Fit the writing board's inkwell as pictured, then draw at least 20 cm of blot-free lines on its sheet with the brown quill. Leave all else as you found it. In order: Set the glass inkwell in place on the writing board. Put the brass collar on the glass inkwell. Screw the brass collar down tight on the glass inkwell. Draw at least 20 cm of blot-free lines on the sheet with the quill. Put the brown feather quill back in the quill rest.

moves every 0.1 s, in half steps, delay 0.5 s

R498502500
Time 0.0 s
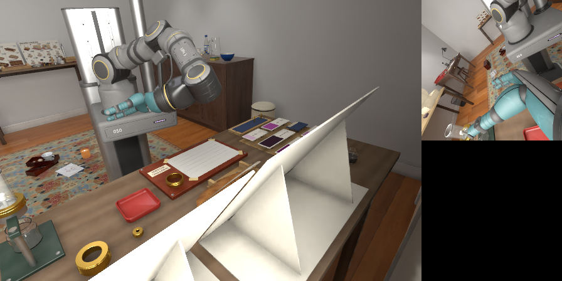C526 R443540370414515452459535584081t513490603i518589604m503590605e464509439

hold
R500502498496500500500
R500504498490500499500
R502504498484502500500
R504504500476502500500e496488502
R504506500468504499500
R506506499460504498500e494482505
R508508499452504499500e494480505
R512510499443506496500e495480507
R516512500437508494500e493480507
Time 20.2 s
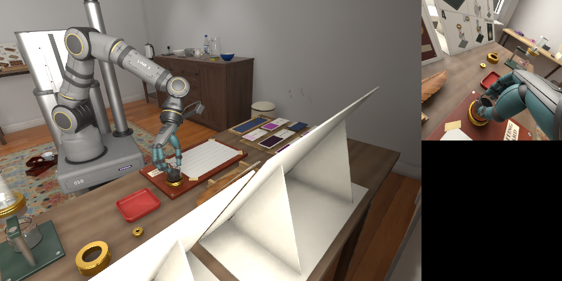C526 R470583381523594476433497426025t513519604i518557606m503557605e407509435

R498516498
hold
hold
Rt502516496
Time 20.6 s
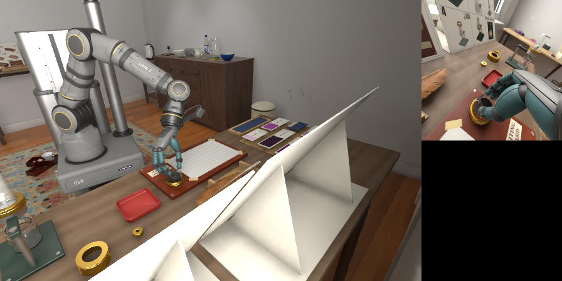C526 R470586381523594475433497426025t513519604i518557606m503557605e408510435

R500506500502504500500t501508499i500495499m500497500
R500506500502508500500t499500500i500501500m500501500
Rt500499500
R500504498t500499500i500502500m500502500
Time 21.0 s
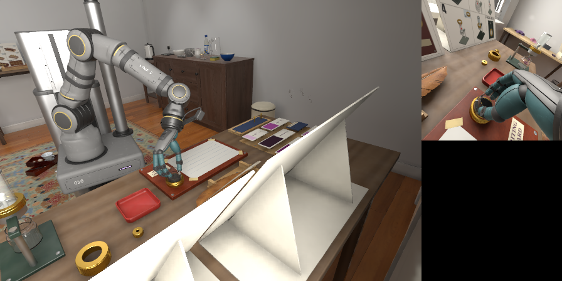C526 R470587381523594475433497426025t513519604i518556606m503557605e409510434

R495488494500500502500t500498500i500502500m500502500
R490472483500496502500t500497500i500503500m500503500
R473462452505484506500t500492500i500510500m500509500
R454464418509472511500t500488500i500514500m500513500
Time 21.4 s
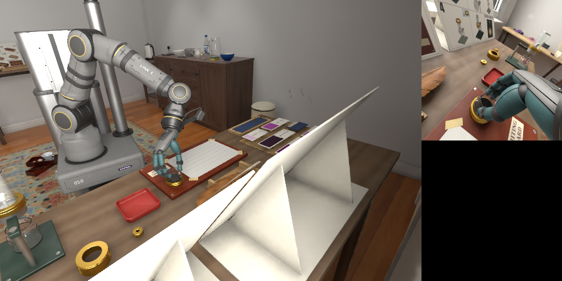C526 R470587381523594475431498428029t513517605i518558606m503559605e409510434

R436472386512460515500t500483500i500517500m500517500
R426480365514452519500t500484500i500516500m500517500
R421488355514446521500t500490500m500511500
R419496351512444521500i500505499
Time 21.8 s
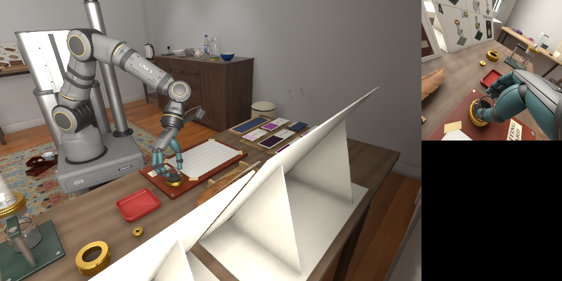C526 R469584379522595476432497426037t513513605i518563606m503563605e407509434

R417504349510444523500
R419512351508446523500
R424520361506450522500
R434528378506454520500
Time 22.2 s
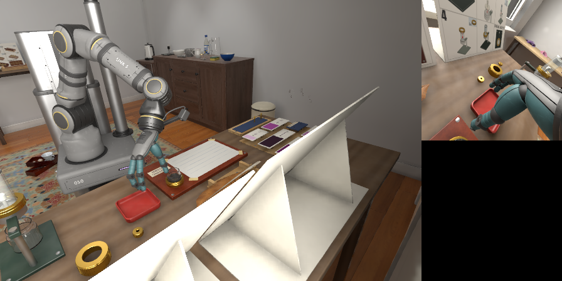C526 R458580359517598489452498412076t512494605i518583606m503583605e400507429

R451536412503466514500
R469540447
R486532475500490504500
hold
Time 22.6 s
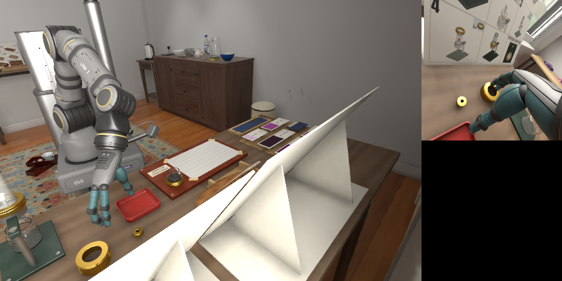C526 R445581336506600498481499402077t513494605i518584605m503584605e399509420

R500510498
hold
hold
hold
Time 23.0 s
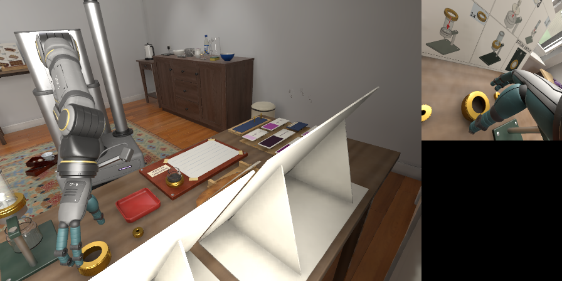C526 R439586324500600500496500400077t513494605i518584605m503584605e399512413

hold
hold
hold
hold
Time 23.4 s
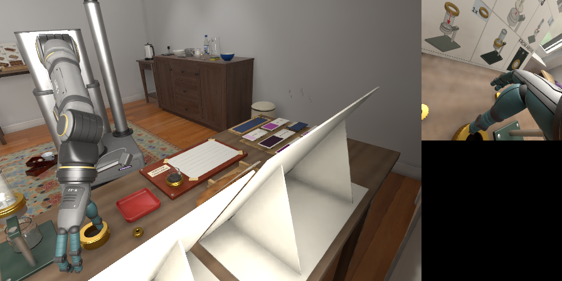C526 R439587324500600500497500400077t513494605i518584605m503584605e399512412

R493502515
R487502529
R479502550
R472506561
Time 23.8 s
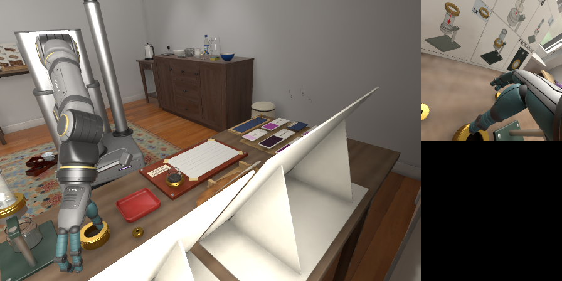C526 R439587324500600500497500400077t513494605i518584605m503584605e399512412

R470512563500498500500
R473522557
R482532538
R490538521500500500500
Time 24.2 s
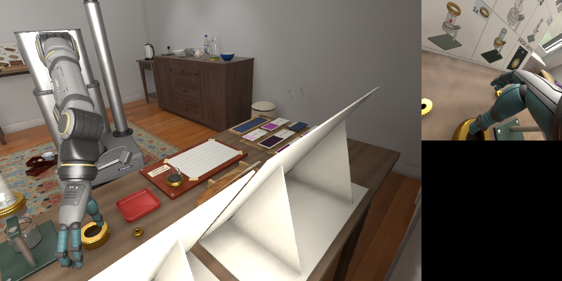C526 R437587328500600500497500400077t513494605i518584605m503584605e398510415

R497542508
R498538502
R500528500
hold
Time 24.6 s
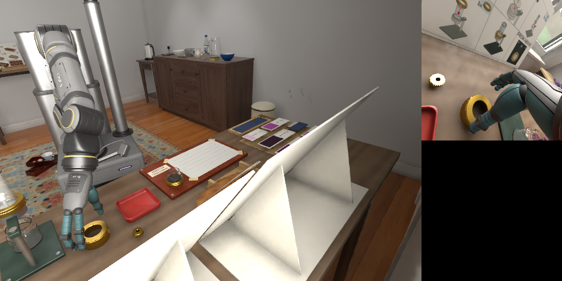C526 R433589337500600500498500400077t513494605i518584605m503584605e394506422

R500508500
hold
hold
Rt500502500i500497500m500498500
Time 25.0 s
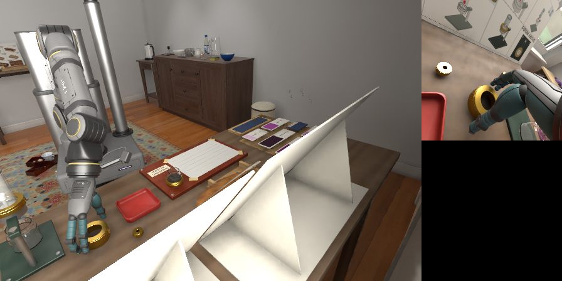C526 R433595338500600500497500400077t513494605i518584605m503584605e396507421

Rt500504500i500495500m500495500
Rt500504500i500495500
Rt500504500i500495500m500495500
Rt500504500i500495500m500495500
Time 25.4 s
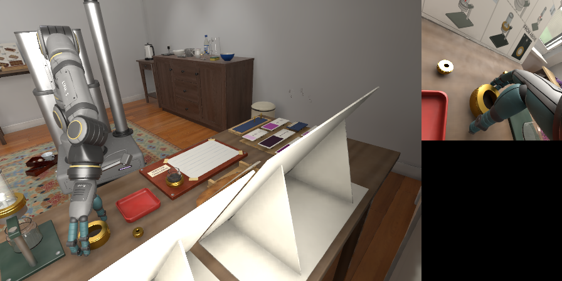C526 R433596338500600500497500400077t513494605i518584605m503584605e396507420

Ri500495500m500495500
Rt500503500i500495500m500495500
Rt500503500i500495500m500495500
Rt500503500i500495500m500495500
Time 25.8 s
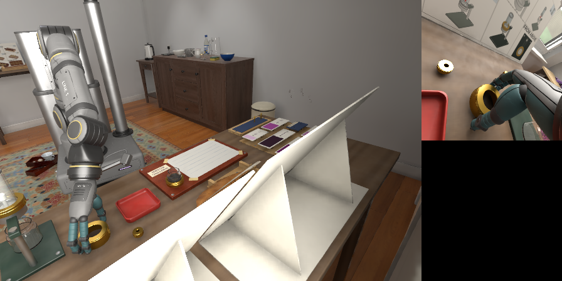C526 R433596338500600500497500400067t513499605i518578605m503579605e396507420

Rt500503500i500499500m500495500
Rt500498500i500501500m500498500
Rt500507500i500495500
Rt501516499i499490499m500496499
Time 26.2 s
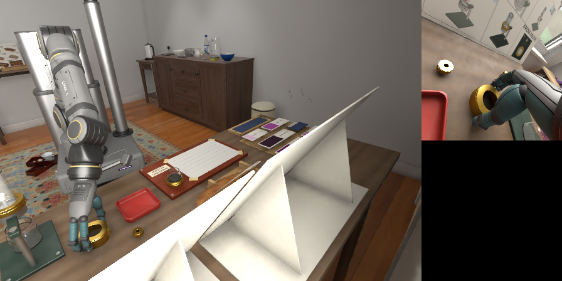C526 R433596338500600500497500400057t513503605i518572605m503572605e396507420

Rt501522499i499486499m500494499
R500500500m500493499
R500484500t501521498i500485498m501491498
R500462500
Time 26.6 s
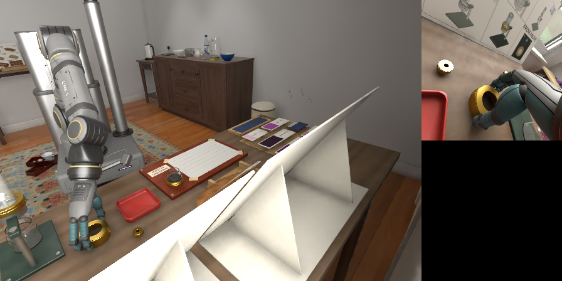C526 R433596338500600500497500400055t513503605i518571605m503570606e396507420

R500438500500498500500
R502424502500492500500
R511430513500470500500
R520444524500446500500
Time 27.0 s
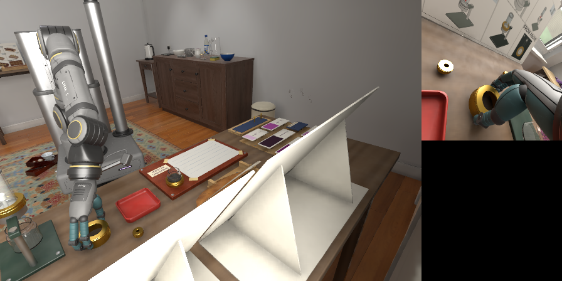C526 R433595338500600500498500400052t513505605i518570605m503570605e396507421

R532464537502420500500
R539480544502404500500
R543488548500394500500
R545492548498388498500e471498495
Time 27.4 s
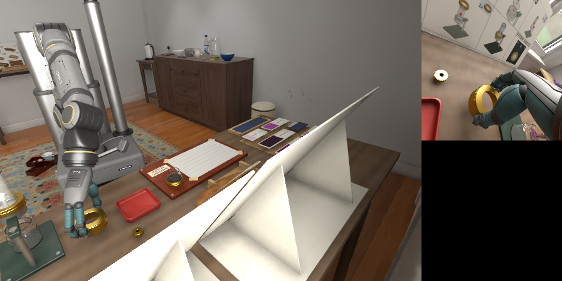C526 R434584339500600500503500400052t513504605i518569605m504569605e391505424

R547492548498384498500t501522498m500493499
R549492549500382496500
R551494551500380496500
R551496553502378496500
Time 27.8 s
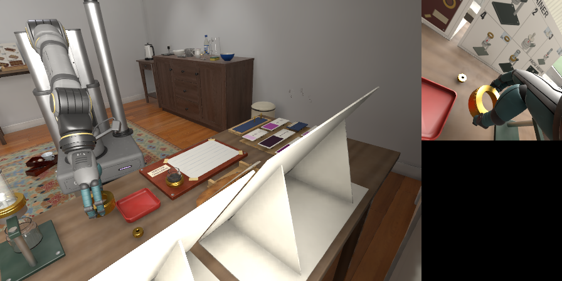C526 R439579346499600501549502413052t513504605i518569605m504569605e385503427

R549498553502378496500
R548502556502378498500
R546504556502380498500
R548506556502380500500
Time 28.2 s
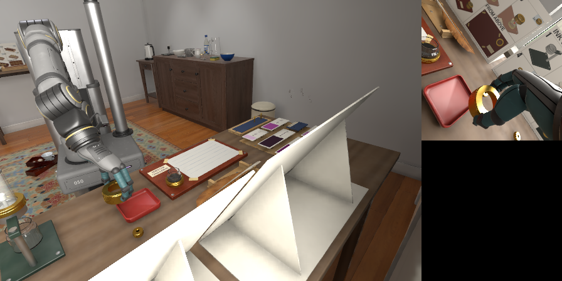C526 R447578354499600500591501460052t513504605i519569605m504569605e383504423

R546508554502382500500
R546510554502382500500
R546512554502382500500
R543512552500386500500
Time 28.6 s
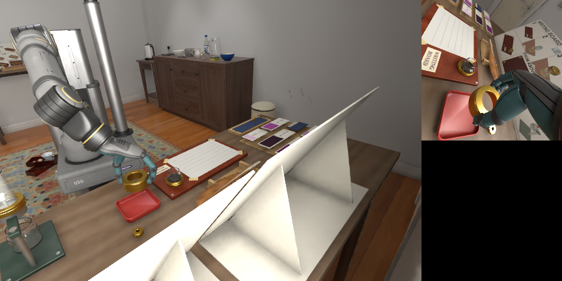C526 R455578363500600500596500527052t512504605i519569605m504569605e385508412

R539512546500396500500
R534510541500410500500
R525508532502430500500
R518506524500450500500
